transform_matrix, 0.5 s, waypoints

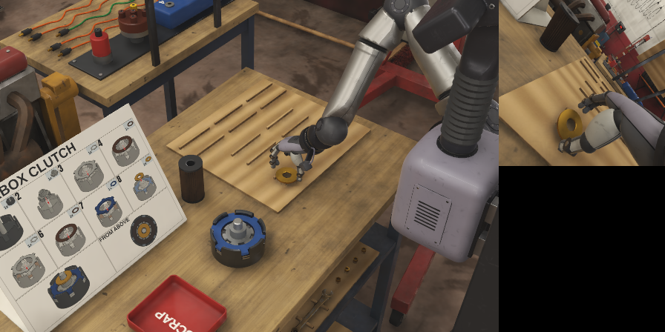R 448 -82 878, 4 0 -100, 100 -5 4, 61, tips 13 3 105, 20 76 106, 6 76 105, -8 34 55. Base. Camera -187 890 1938, 45 -59 -67, -79 -61 0
matrix: 0.050 0.998 0.040 0.448 0.999 -0.050 0.000 -0.082 0.002 0.040 -0.999 0.878; gripper: 0.061; thumb: 0.013 0.003 0.105; index: 0.020 0.076 0.106; middle: 0.006 0.076 0.105; ring: -0.008 0.034 0.055
base: 0.000 0.000 0.000

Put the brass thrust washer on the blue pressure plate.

matrix: 0.041 0.999 0.035 0.448 0.999 -0.041 0.006 -0.081 0.008 0.035 -0.999 0.864; gripper: 0.060; middle: 0.005 0.075 0.105; ring: -0.008 0.033 0.054
